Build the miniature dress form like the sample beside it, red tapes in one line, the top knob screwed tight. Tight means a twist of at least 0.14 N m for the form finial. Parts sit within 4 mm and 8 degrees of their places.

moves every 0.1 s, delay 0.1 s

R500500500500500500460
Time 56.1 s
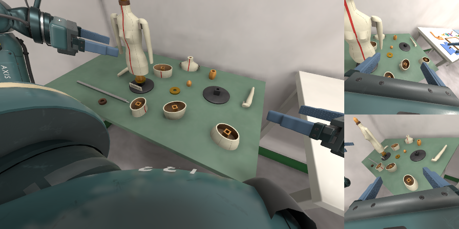C549 R563557302460543581591521535110e605593217 L455543353579544542550491414110e401586298 E533549

R504502500500501500460
R511505501500502500460
R523510502499504499460
R537516503499506499466
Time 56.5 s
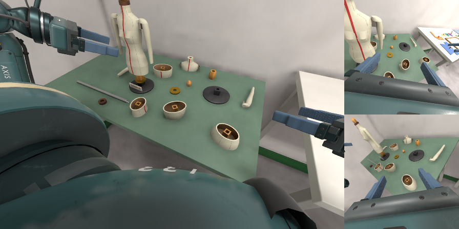C549 R566558303461543581592521533083e605593215 L455543353579544542550491414110e401586297 E533549

R547520503498509499500
R552522502498511499500
R555522499497514498500
R557520495496518497500e498500478
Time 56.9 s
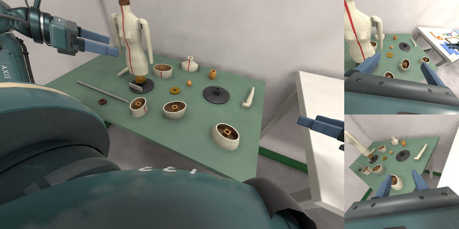C549 R586566304473546585596520520054e605593205 L455543353579544542550491414110e401586297 E533549

R557516492496520495500e499499482
R555512490496519495500e501497485
R545508491496515496500
R531504494497511497500
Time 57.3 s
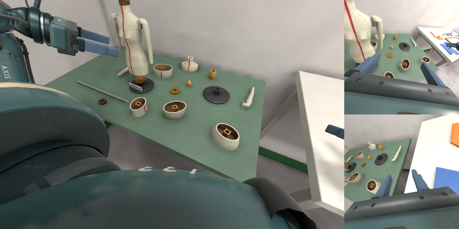C549 R609572301499551586599515493054e605593197 L455543353579544542550491414110e401586297 E533549

R516502497
R506501499
hold
hold
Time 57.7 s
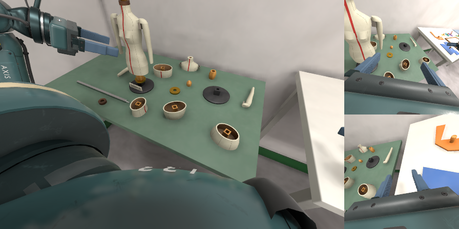C549 R615573300505553585598513486054e606591195 L455543353579544542550491414110e400586298 E533549

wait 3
B500502501
R500500500500501500500 B499506504
B499510507
B498514509
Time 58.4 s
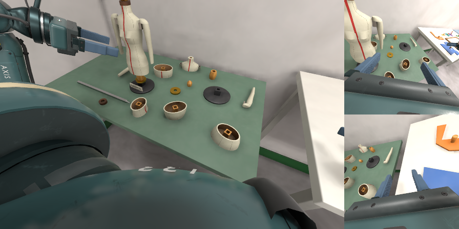C549 R615573300506553585598513485054e606592195 L455543353579545542550492414110e400586298 E533549

B498518511
B498522513
B497525516
B497528518
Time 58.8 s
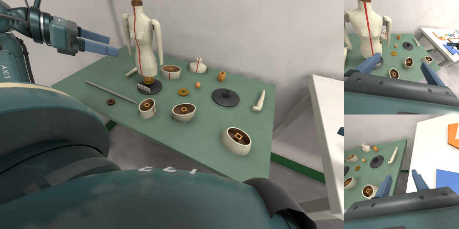C549 R615573300506553585598513485054e606592195 L455543353579544542550491414110e400586298 E533549

B496531520
B496533521
B496535522
B495537524
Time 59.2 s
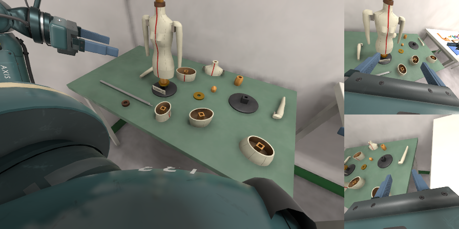C549 R615573300506553585598513485054e606592195 L455543353579544542550491414110e400586297 E533549

B495539525
B495540525
B495540525
B495540526
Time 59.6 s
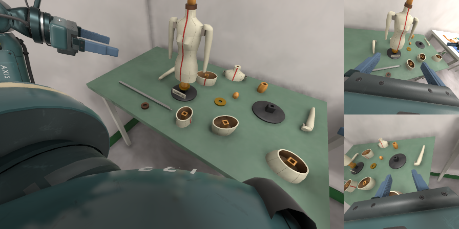C549 R615573300506553585598513485054e606592195 L455543353579544542550491414110e400586298 E533549

B495539526
B495539525
B495538524
B496537523
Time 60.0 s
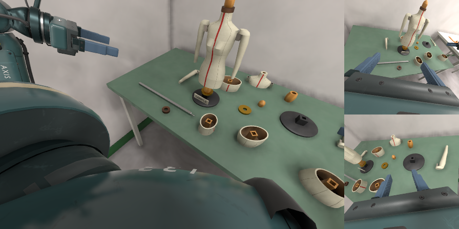C549 R615573300506553585598513485054e606592195 L455543353579544542550491414110e400586297 E533549

B496534522
B496531520
B496529519
B497527517
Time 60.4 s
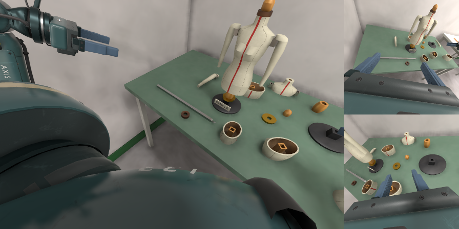C549 R615573300506553585598513485054e606592195 L455543353579544542550491414110e400586297 E533549

R500500500 B498523515
B498520512
B498516510
B498512507
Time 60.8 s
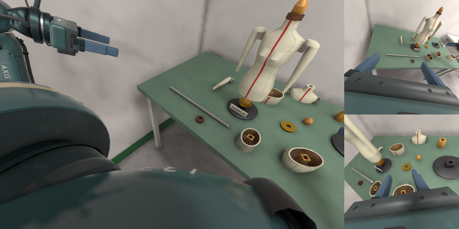C549 R615573300506553585598513485054e606592195 L455543353579544542550491414110e401586297 E533549

B499508505
hold
hold
hold
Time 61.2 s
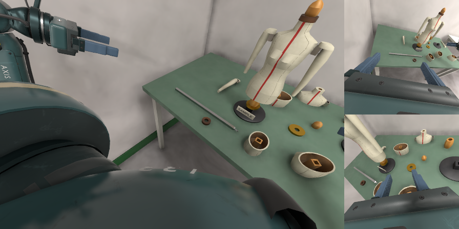C549 R615573300506553585598513485054e606592195 L455543353579544542550491414110e401586297 E533549

hold
hold
E496498
E479491
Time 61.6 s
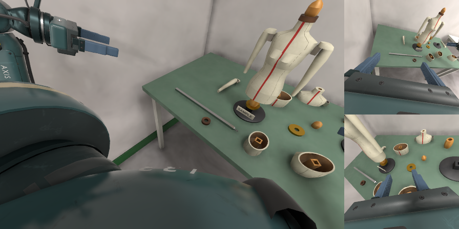C549 R615573300506553585598513485054e606592195 L455543353579544542550491414110e400586297 E533549

E450477
E415461
E384447
E364438
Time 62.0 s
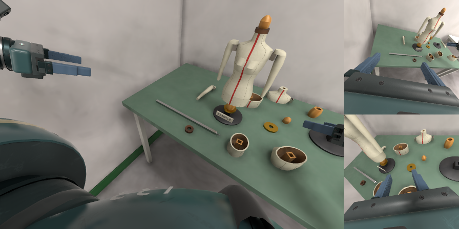C544 R597575322487553584599513507054e612593218 L430545339568544558568491427110e389588273 E520544

E356434
E362437
E381446
E412460
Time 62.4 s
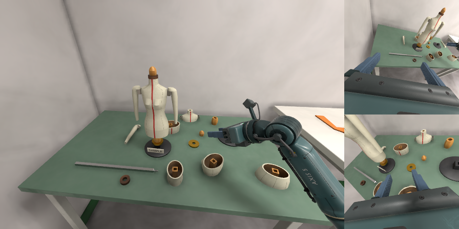C528 R530580359443553563579513560054e600599280 L382551281525544586597491476110e384593203 E487528

hold
hold
hold
hold
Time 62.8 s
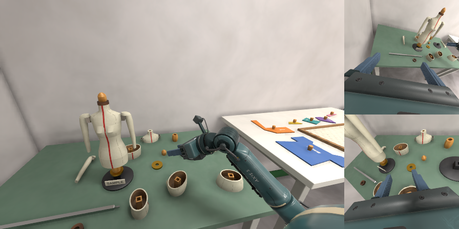C522 R499582362430553548563513577054e585601302 L373553252504544589600491500110e393595176 E473522

hold
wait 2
R504502506500502500500
R510506513500504499500
R518511524501507498500
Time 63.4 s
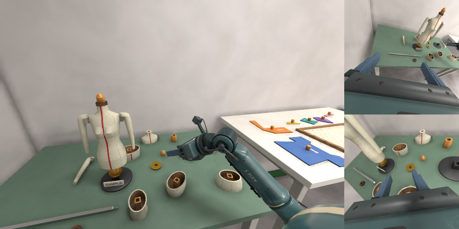C522 R499583363430553548563513577054e585601302 L373553251504544590600491500110e393595176 E473522

R526514534501511498500
R532515541501513497500
R536515545501514497500
R536514546501515496500
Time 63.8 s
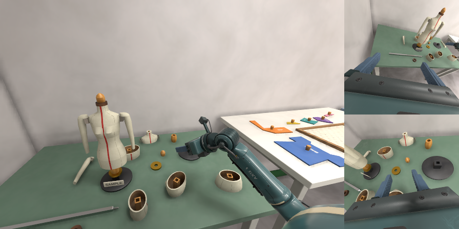C522 R511589379441555559575510566054e587601301 L373553251504544590600491500110e393595176 E473522

R535513546502516495500
R532517545502517494500
R527523544502517494500
R514529536501512496500
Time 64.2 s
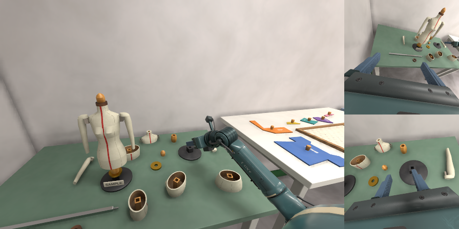C522 R523594396457556571587504550054e586599304 L373553251504544590600491500110e393595176 E473522

R502530527501506498500
R496526518
R496518511
R498508505
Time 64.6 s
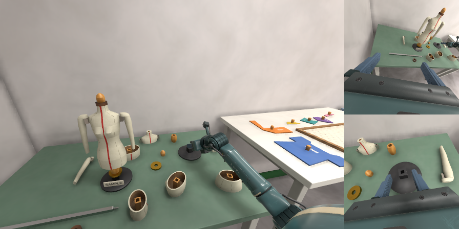C522 R526606409468557575592500539054e580601306 L373553251504544589600491500110e393595176 E473522

R499503501
hold
hold
R498504502
R497509506
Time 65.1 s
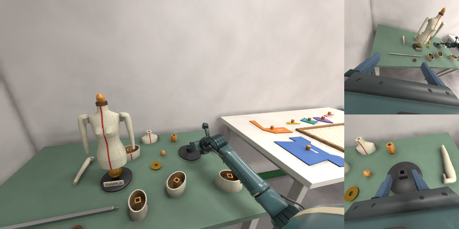C522 R526608409468557576592500539054e579602306 L373553251504544590600491500110e393595176 E473522

R495515509
R495517512
R494519513
R494519513
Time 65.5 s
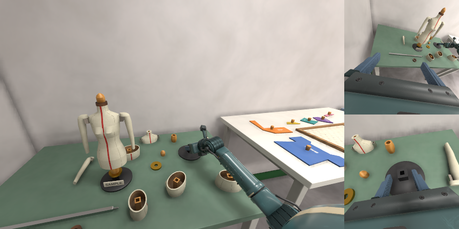C522 R524613413468557575592500539054e576603307 L373553251504544590600491500110e393595176 E473522

R495516511
R497511507
R498506504
hold
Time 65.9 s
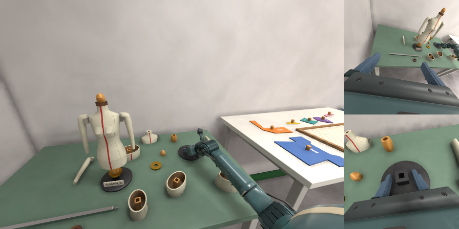C522 R522620417467557575592500539053e572603309 L373553251504544590600491500110e393595176 E473522

hold
R501503499499501499463
hold
hold
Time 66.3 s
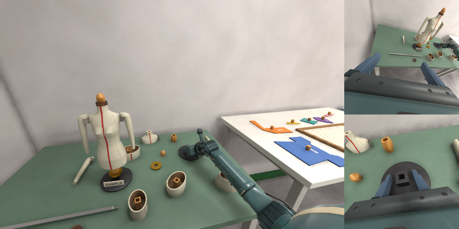C522 R522620418468557576592501539052e571603309 L373553251504544590600491500110e393595176 E473522

hold
hold
hold
hold
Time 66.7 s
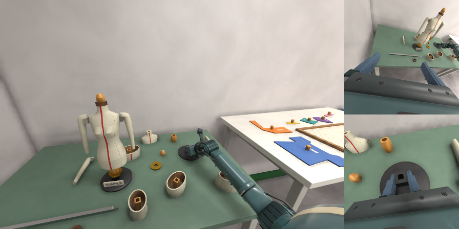C522 R522620418468557576592501539028e571603309 L373553251504544590600491500110e393595176 E473522

hold
R499496499
R499489499
R499479501
R501471504
R506475515502499501500
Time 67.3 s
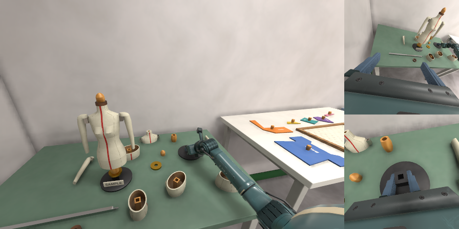C522 R522619417469559574592500538028e571602310 L373553251504545589600491500110e393595175 E473522

R511488522
R510504525
R506509522
R500512516
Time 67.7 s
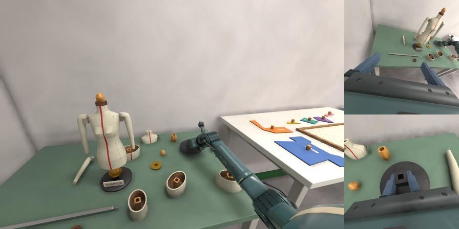C522 R525615425468558574592501539028e569597315 L373553251504545589600491500110e393595175 E473522

R498507511
R498501505
hold
hold
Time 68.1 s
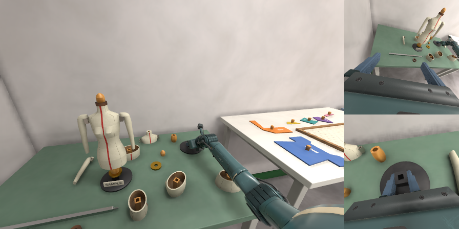C522 R525620431467558575592501539028e565596318 L373553251504544589600491500110e393595176 E473522

hold
E508503
E532511
E560520
E579526
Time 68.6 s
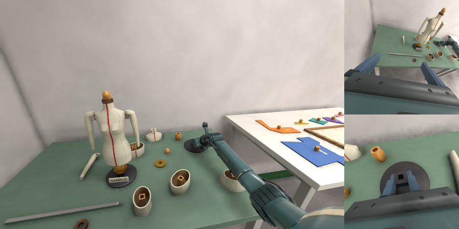C523 R537619429472558577594501534028e571595314 L374553259509544589599491494110e390595182 E477523

E575525
E551517
hold
hold
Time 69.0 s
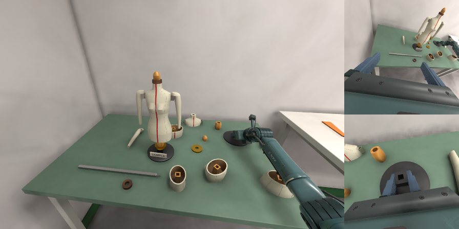C529 R592617411495558581600501506028e592593291 L388550293534544583594491466110e381593215 E493529

hold
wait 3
R500497499500500500500
hold
hold
